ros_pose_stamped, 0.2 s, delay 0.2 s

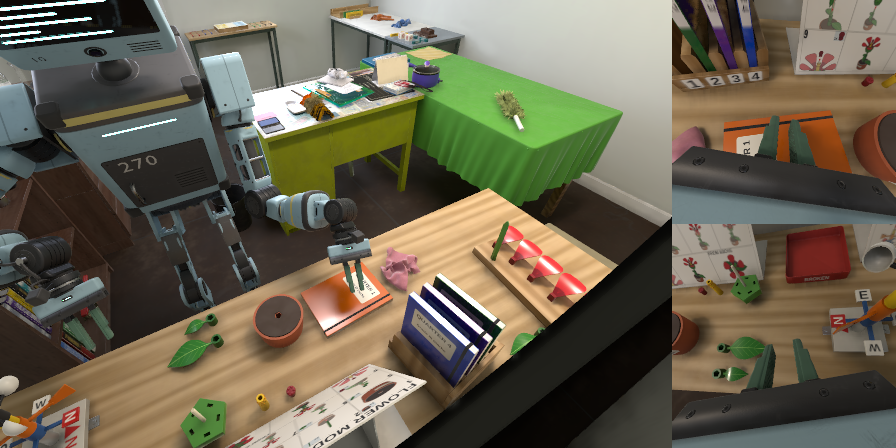R 502 -223 169, 63 13 -77, 21 -98 0, 26. L 611 359 91, 71 -16 -69, -26 -96 -4, 15. Base. Camera 1030 107 796, -65 31 -69, 46 89 -4
right_pose: {position: {x: 0.5022, y: -0.2229, z: 0.1692}, orientation: {x: -0.935, y: -0.097, z: -0.340, w: 0.036}}
right_gripper: {position: 0.0259}
left_pose: {position: {x: 0.6112, y: 0.3589, z: 0.0911}, orientation: {x: 0.910, y: -0.131, z: 0.393, w: 0.033}}
left_gripper: {position: 0.0149}
base: {forward: 0.0000, left: 0.0000, turn_left: 0.000}

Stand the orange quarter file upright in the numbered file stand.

right_pose: {position: {x: 0.5022, y: -0.2227, z: 0.1691}, orientation: {x: -0.934, y: -0.097, z: -0.341, w: 0.036}}
left_pose: {position: {x: 0.5914, y: 0.3451, z: 0.0322}, orientation: {x: 0.932, y: -0.145, z: 0.326, w: 0.058}}
base: {forward: 0.0000, left: 0.0002, turn_left: 0.000}
